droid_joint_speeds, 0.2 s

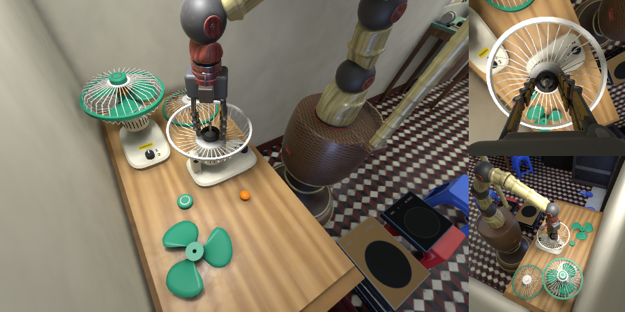R joints -12 13 16 87 -1 65 -61, 603 117 195, -1 -1 -100, -96 29 0, 52. Torso joints 112. Camera 690 545 614, -23 -59 -78, -95 30 5

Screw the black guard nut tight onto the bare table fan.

[-0.01, 0.03, 0.00, -0.04, 0.00, 0.04, 2.09, 0.64, 0.000]
